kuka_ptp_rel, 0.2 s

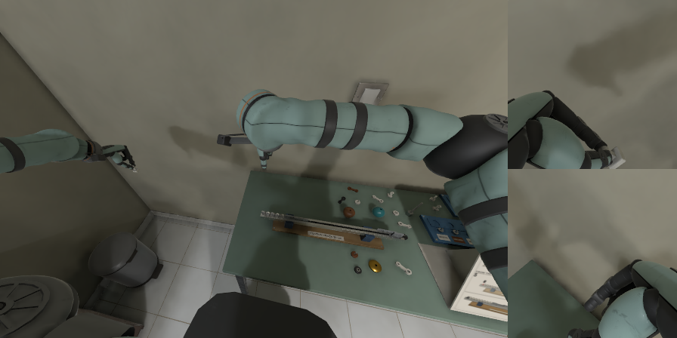R joints 99 27 -69 103 103 -122 138, 449 58 336, 0 0 -100, 100 -6 0, 14, tips 13 21 104, 13 58 105, 5 37 62. L joints 51 105 -73 91 130 -28 1, 459 548 222, 7 -18 -98, -99 -13 -5, 0, tips 13 -31 104, 14 -42 105, 6 -38 52. Torso joints 295. Base. Head 11 41. Camera 114 20 646, 69 15 -71, 20 -98 -1

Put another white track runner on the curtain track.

R: PTP_REL {A1 -0.23, A2 0.54, A3 0.12, A4 0.57, A5 -0.06, A6 0.08, A7 -0.01}
R: GRIP(13.8)
L: PTP_REL {A1 0.31, A2 0.22, A3 -0.05, A4 0.65, A5 -1.26, A6 0.04, A7 1.31}
SET_base({forward 0.0, left -5.7, turn_left -0.01})
